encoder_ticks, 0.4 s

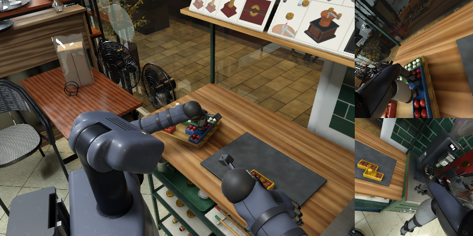R joints 114 35 -82 131 -98 97 -85, 404 -76 1090, 0 0 -100, 100 0 0, 96, tips 15 -12 123, 21 106 124, 4 106 125, -13 107 122, -28 104 102. L joints 5 62 5 109 27 -93 59, 466 552 896, -2 10 -100, -60 -80 -7, 8, tips 16 -35 124, 24 -56 126, 6 -60 125, -10 -43 56, -22 -42 51. Torso joints 645. Base. Camera 90 -434 1761, 21 77 -60, 95 -31 -7
3340,2450,1113,3544,930,3153,1079,96,15,-12,123,21,106,124,4,106,125,-13,107,122,-28,104,102,2106,2756,2109,3286,2358,989,2720,8,16,-35,124,24,-56,126,6,-60,125,-10,-43,56,-22,-42,51,645,0,0,2048

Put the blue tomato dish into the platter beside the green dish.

3340,2451,1113,3544,930,3153,1079,96,15,-12,123,21,106,124,4,106,125,-13,107,122,-28,104,102,2123,2766,2111,3293,2371,969,2714,21,16,-27,124,24,-66,126,6,-68,125,-11,-43,57,-21,-41,52,645,0,0,2048
